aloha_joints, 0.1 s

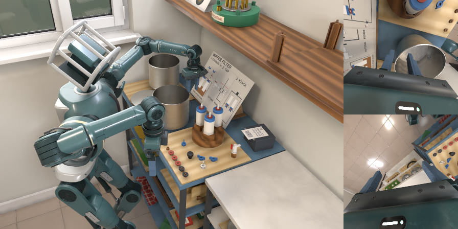R joints -5 127 29 107 -48 97 -149, 347 -333 350, 0 0 -100, 0 100 0, 110. L joints 118 59 -108 92 -76 96 -30, 472 345 222, 0 1 -100, -88 -48 0, 35. Torso joints 381. Base. Camera 452 -1111 1108, -5 81 -59, 100 6 0
[2.056, 1.023, -1.878, 1.605, -1.325, 1.683, -0.519, 0.32, -0.092, 2.209, 0.511, 1.860, -0.846, 1.700, -2.603, 1.00, 0.381, 0.000, 0.000, 0.000]

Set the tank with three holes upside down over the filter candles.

[2.052, 1.163, -1.887, 1.648, -1.382, 1.697, -0.609, 0.29, -0.092, 2.209, 0.510, 1.861, -0.846, 1.699, -2.603, 1.00, 0.381, 0.000, 0.000, 0.000]
